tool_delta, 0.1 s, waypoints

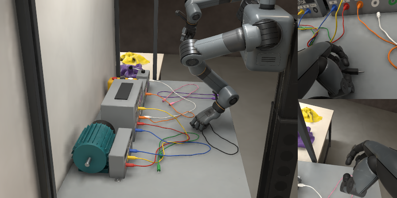R 204 555 2104, -37 93 -1, 39 17 90, 10, tips 17 28 107, 26 65 109, 6 44 75, -13 40 66. L 260 849 1597, -13 92 36, 86 -8 50, 9, tips 17 -29 107, 26 -64 108, 6 -44 75, -13 -40 67. Base. Camera 847, 0 40 92, 100 -1 0

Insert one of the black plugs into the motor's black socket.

R501500500500499500501t500500500i500500500m500500498r500500500 L499499503500500500493t500496501i500507500m500500500r500499499 B500500500
